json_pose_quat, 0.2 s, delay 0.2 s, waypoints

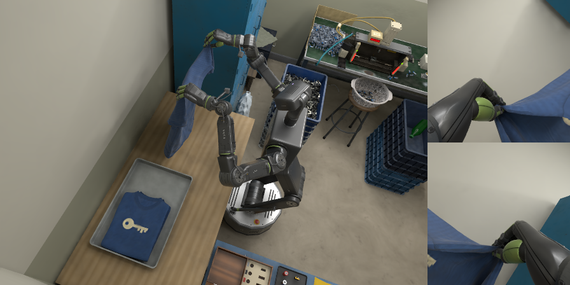R 561 -186 1479, 73 12 -67, 66 11 74, 0, tips 15 40 126, 23 52 126, 3 47 125, -12 47 121, -28 49 109. L 558 181 1486, 74 -13 -66, -65 12 -75, 0, tips 13 -43 124, 22 -50 126, 3 -52 125, -12 -47 122, -28 -48 109. Base. Camera 237 1013 2490, 9 -53 -84, -95 -30 9
{"right": {"position": [0.561, -0.186, 1.479], "rotation": [0.263, 0.593, 0.696, 0.308], "gripper": 0.000, "thumb": [0.015, 0.040, 0.126], "index": [0.023, 0.052, 0.126], "middle": [0.003, 0.047, 0.125], "ring": [-0.012, 0.047, 0.121], "little": [-0.028, 0.049, 0.109]}, "left": {"position": [0.558, 0.181, 1.486], "rotation": [0.264, -0.586, 0.699, -0.314], "gripper": 0.000, "thumb": [0.013, -0.043, 0.124], "index": [0.022, -0.050, 0.126], "middle": [0.003, -0.052, 0.125], "ring": [-0.012, -0.047, 0.122], "little": [-0.028, -0.048, 0.109]}, "base": [0.000, 0.000, 0.000]}

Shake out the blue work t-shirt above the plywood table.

{"right": {"position": [0.583, -0.190, 1.509], "rotation": [0.259, 0.592, 0.698, 0.309], "thumb": [0.020, 0.077, 0.106], "index": [0.018, 0.029, 0.116], "middle": [0.005, 0.038, 0.121]}, "left": {"position": [0.580, 0.178, 1.516], "rotation": [0.262, -0.587, 0.699, -0.313], "thumb": [0.020, -0.077, 0.107], "index": [0.018, -0.029, 0.116], "middle": [0.005, -0.041, 0.120]}}
